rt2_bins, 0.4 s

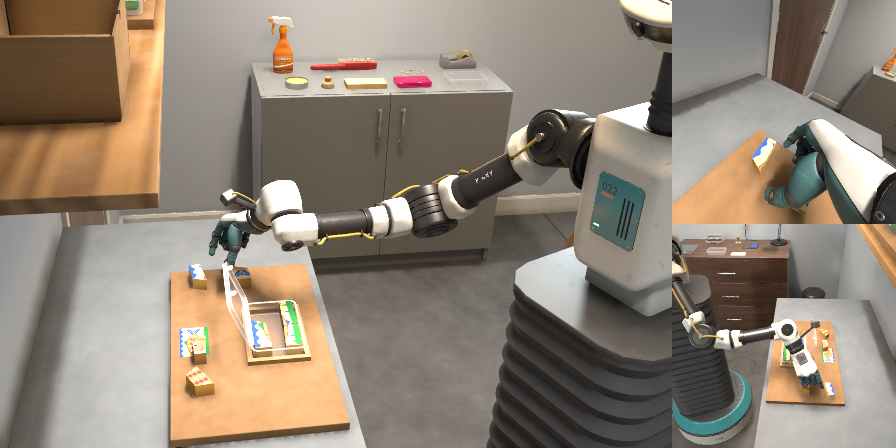R 471 -642 82, 42 -6 -91, -10 -99 1, 44, tips 15 7 125, 15 87 125, 6 44 74, -10 40 66, -21 39 59. Base. Camera 1057 676 952, -49 -73 -48, -84 54 4

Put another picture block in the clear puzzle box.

0 148 107 125 127 111 76 139 128 128 128 128 128 128 128 128 128 128 128 128 128 128 128 128 128 128
